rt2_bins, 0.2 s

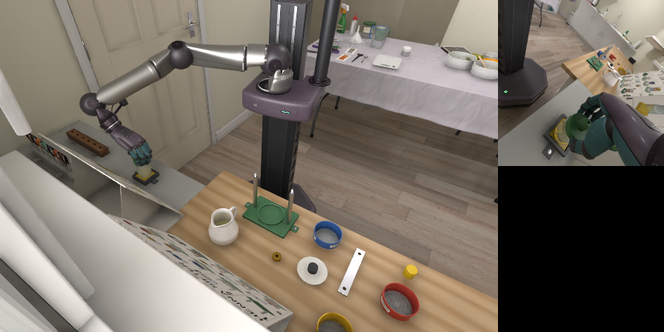R 474 -362 97, 0 1 -100, -6 100 1, 46, tips 15 17 124, 21 78 125, 4 78 125, -13 72 122, -28 74 110. Base. Camera 1053 343 771, -69 -31 -66, -41 91 0

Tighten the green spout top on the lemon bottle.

0 128 128 128 126 127 56 174 128 128 128 128 125 128 128 125 128 128 126 128 128 127 128 128 128 128
